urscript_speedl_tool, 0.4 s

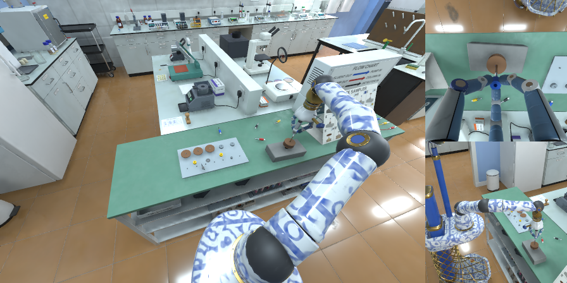R 425 544 574, 1 100 4, -97 0 23, 14, tips 0 -15 145, 13 7 145, -14 8 145. Base. Camera 731, 0 74 67, 100 0 0

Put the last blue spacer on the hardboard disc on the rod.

speedl(in_tool([0.003, 0.002, 0.018, 0.02, -0.03, 0.02]), a=5)
rq_move(255)
set_thumb([0.000, 0.000, 0.000])
set_index([0.000, 0.000, 0.000])
set_middle([0.000, 0.000, 0.000])
set_base([0.000, 0.000, 0.000])
